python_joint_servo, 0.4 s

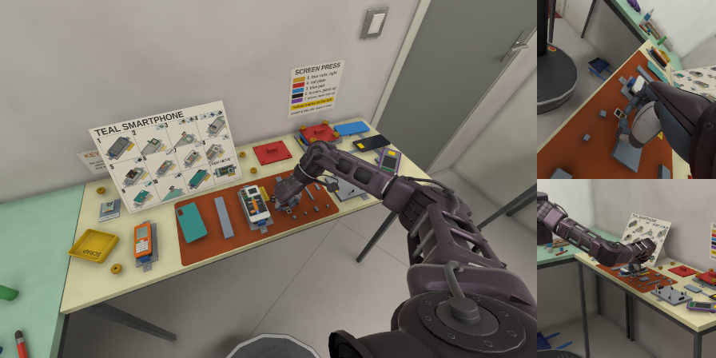R joints 44 51 -53 83 -81 73 104, 461 -209 16, 0 0 -100, -4 100 0, 3, tips 15 26 90, 16 47 92, 6 37 54, -8 34 50, -18 33 45. Torso joints 613. Base. Head -20 49. Camera 124 -30 580, 62 -23 -75, -34 -94 0
arm.servo_j([0.765, 0.883, -0.928, 1.445, -1.416, 1.276, 1.823])
arm.gripper.move(0.003)
arm.move_thumb(0.015, 0.026, 0.090)
arm.move_index(0.016, 0.047, 0.092)
arm.move_middle(0.006, 0.037, 0.054)
arm.move_ring(-0.008, 0.034, 0.050)
arm.move_little(-0.018, 0.033, 0.045)
torso.move(0.613)
base.move(0.000, 0.000, 0.000)
head.move(-0.352, 0.849)

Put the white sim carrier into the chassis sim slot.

arm.servo_j([0.892, 1.024, -1.003, 1.608, -1.347, 1.205, 2.057])
arm.gripper.move(0.000)
arm.move_thumb(0.015, 0.029, 0.088)
arm.move_index(0.017, 0.042, 0.089)
arm.move_middle(0.006, 0.037, 0.053)
arm.move_ring(-0.009, 0.034, 0.048)
arm.move_little(-0.018, 0.034, 0.044)
